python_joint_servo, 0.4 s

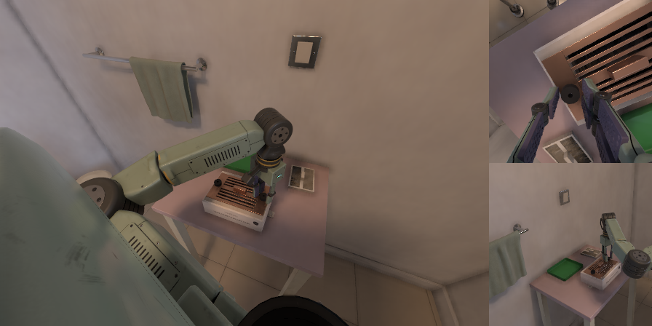R joints -98 94 74 127 77 100 161, 530 214 100, 0 0 -100, 19 98 0, 33. Torso joints 580. Base. Camera 221 51 555, 58 45 -68, 62 -79 0
arm.servo_j([-1.717, 1.641, 1.291, 2.210, 1.347, 1.752, 2.805])
arm.gripper.move(0.033)
torso.move(0.580)
base.move(0.000, 0.000, 0.000)

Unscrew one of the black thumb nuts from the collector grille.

arm.servo_j([-1.719, 1.653, 1.297, 2.211, 1.342, 1.741, 2.679])
arm.gripper.move(0.023)
